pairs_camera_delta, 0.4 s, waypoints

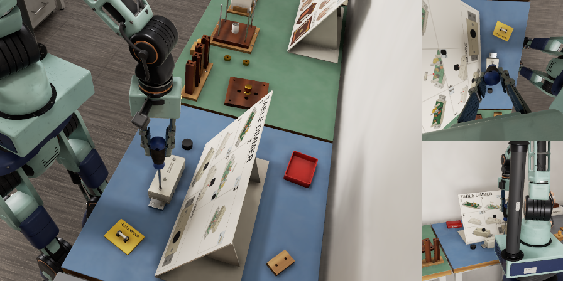R -118 14 880, -8 64 76, -100 -4 -7, 31. Base. Camera 1750, 7 -65 -76

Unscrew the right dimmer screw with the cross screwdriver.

position x=+3 y=+2 z=+3 rotation rx=+3.5 ry=-31.1 rz=-36.2 grip=-30 | base forward=+0 left=+0 turn_left=+0.0
